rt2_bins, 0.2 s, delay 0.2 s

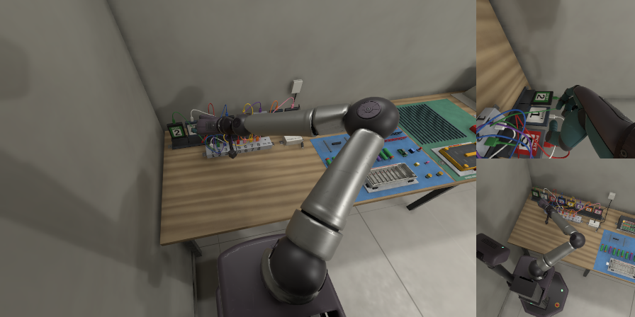R 625 163 197, 73 10 -68, 3 98 18, 13, tips 18 27 107, 17 66 108, 6 44 75, -10 40 66, -22 39 60. Base. Camera 16 139 766, 60 -12 -79, -19 -98 0

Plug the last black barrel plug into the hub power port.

0 116 93 125 125 132 128 219 128 128 128 128 128 128 128 128 128 128 128 128 128 128 128 128 128 128
